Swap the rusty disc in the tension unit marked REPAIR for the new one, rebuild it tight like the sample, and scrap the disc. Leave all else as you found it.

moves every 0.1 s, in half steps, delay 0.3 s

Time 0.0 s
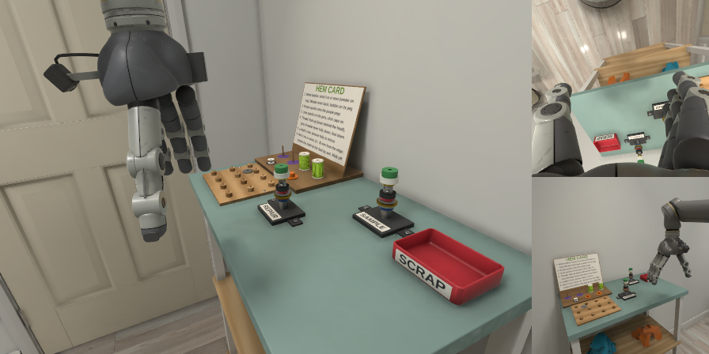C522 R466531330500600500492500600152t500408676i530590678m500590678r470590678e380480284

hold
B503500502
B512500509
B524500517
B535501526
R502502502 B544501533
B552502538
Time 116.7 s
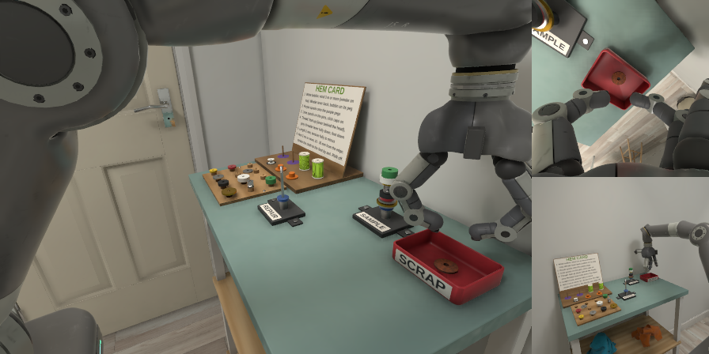C522 R558552327500600496584498446028t500473658i530623659m500524660r470617664e467489292

R437482585502442502500
R436494591500440500500r500504496
R434500591500440498500r500503497
R434500591500440498500r500503497
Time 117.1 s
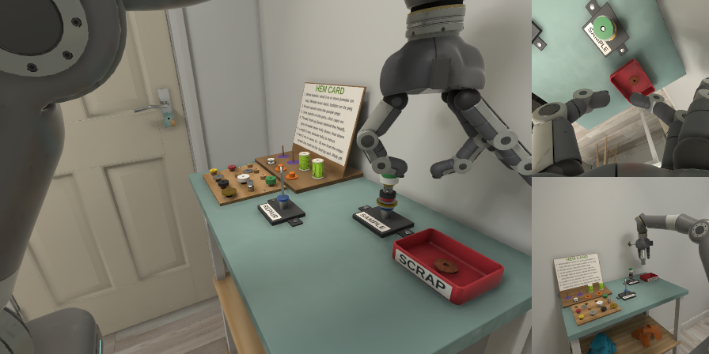C522 R548537341501600497597498476028t500473658i530622659m500524660r470621660e462485296

R434500591502440500500e486492513
R436500591502440500500r500503497e493496514
R436500589500440498500r500503497e493498518
R434498591500440498500r500503497
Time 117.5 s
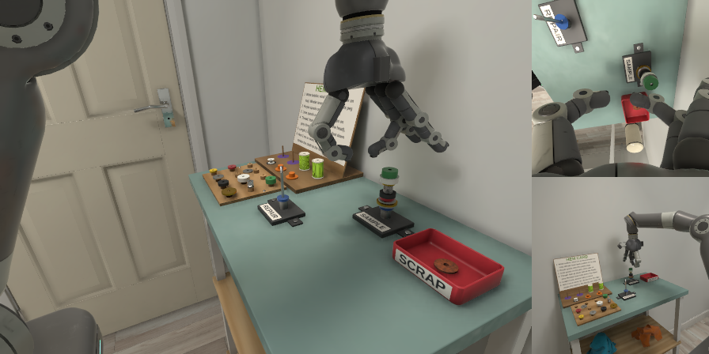C522 R532537363504600498596497528028t500473658i530622659m500525660r470619662e455481301

R434500589500440498500r500503497
R436500589500440496500r500503497
R436500591500440496500r500504496
R436500591498440498500e512514540
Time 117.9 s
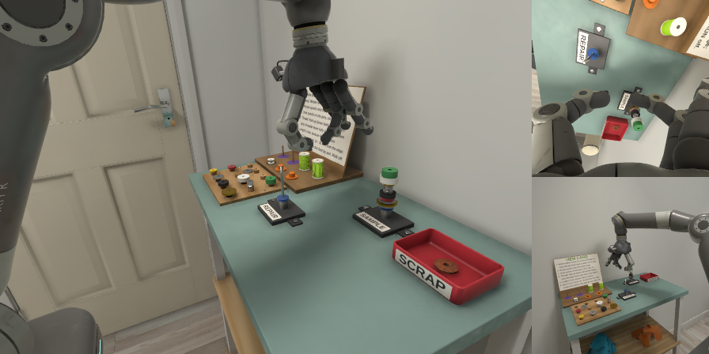C522 R519537381505600500577496564028t500473658i530622659m500525660r470617663e454481305

R436500589498440498500r500506495e514518543
R436500589498440496500e508518550
R435502587498442494500e504518554
R438508589498442494500r500505496
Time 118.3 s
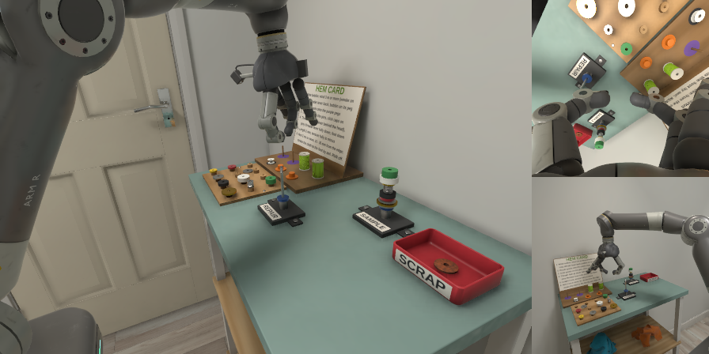C522 R503537403508600502534496594028t500473658i530622659m500525660r470615665e456483316

R443520580498448496500r500505496
R449536568498454498500r500505496
R460550554500464498500r500504496
R472560539500474498500
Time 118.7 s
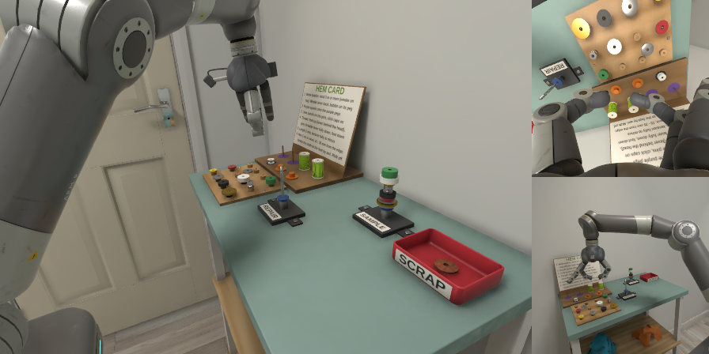C522 R489538423510599503489498599028t500473658i530622659m500525660r470620662e456488329

R483564525500482498500e520518509
R491564514500490498500
R496558506502496500500
R498548502
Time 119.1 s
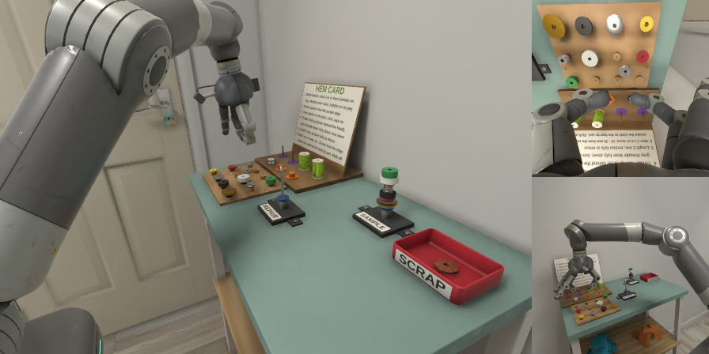C522 R481550434511599504465500594028t500473658i530622659m500525660r470624658e459492334

R502532498
R500514498
hold
hold
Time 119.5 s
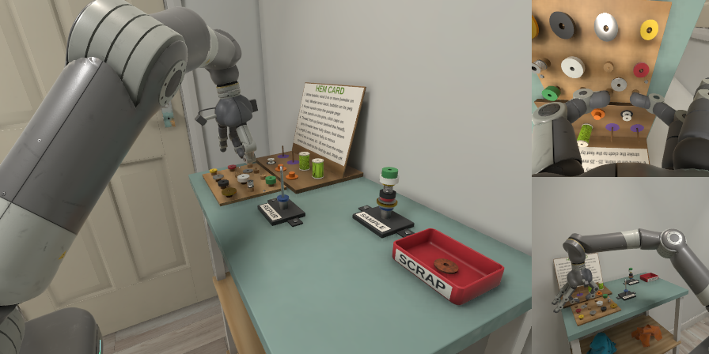C522 R480561435511599504462500592028t500473658i530622659m500525660r470624657e461494334

hold
R502512500500502500500
R502524502500506500500
R502528502
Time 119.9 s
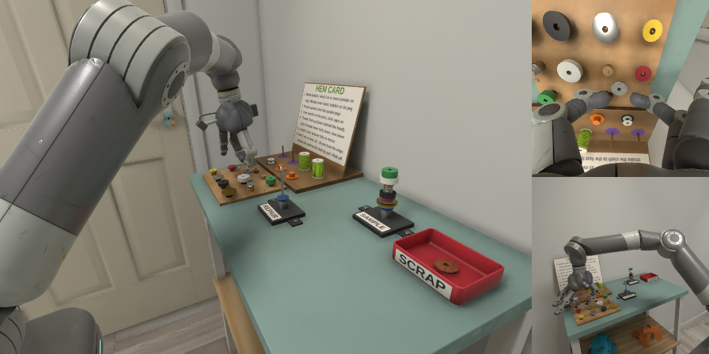C522 R480563435511599505462500592028t500473658i530622659m500525660r470624657e462494333

R500524500
R500514498
hold
hold
